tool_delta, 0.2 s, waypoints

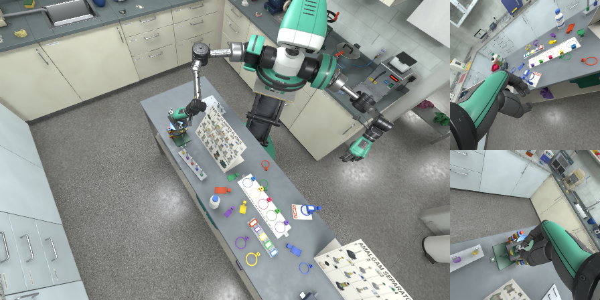R -152 1013 670, 1 100 -1, -97 1 23, 0, tips 13 38 123, 17 55 124, 6 45 64, -10 43 56, -22 42 52. L 712 893 459, 0 100 0, 62 0 78, 18, tips 15 -31 124, 23 -64 125, 6 -63 125, -10 -40 66, -22 -39 59. Base. Camera 1214, 9 88 46, 99 -10 0

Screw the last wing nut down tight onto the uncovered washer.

R498500503499500604500t502497501i499502501m500499507r500498505l501498504 L500499499500500500500t500502500i501499500m500500500r500501500l500500500 B500500500
